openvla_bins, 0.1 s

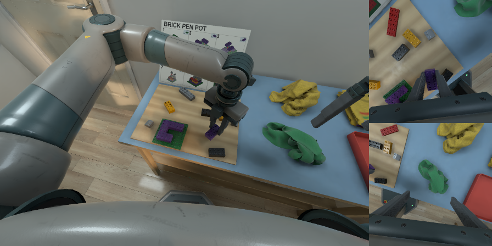R 438 2 394, 0 55 84, 100 6 -4, 128. L 124 21 556, 1 55 84, 68 61 -41, 30. Camera 568, 0 -55 -84

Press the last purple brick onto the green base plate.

128 128 128 128 128 128 255 108 127 128 129 118 113 41
